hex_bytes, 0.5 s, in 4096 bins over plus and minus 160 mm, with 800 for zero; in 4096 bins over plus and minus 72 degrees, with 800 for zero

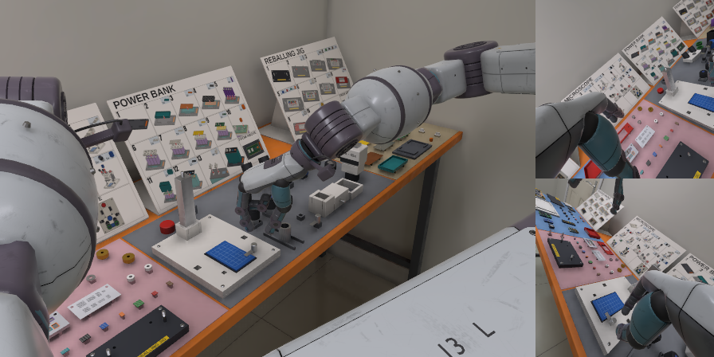R -26 527 789, -11 99 3, -98 -11 17, 8, tips 22 37 152, 24 78 154, 9 53 86. L -297 384 565, 0 100 0, 48 0 -88, 119, tips 22 14 152, 30 -130 154, 6 -130 154. Base. Camera 608, -1 47 88, 100 2 0

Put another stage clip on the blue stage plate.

6C06C27D981385B4B3E9D8008008008008008008017F3832800800800800800800000800800800800800800800800800800800800
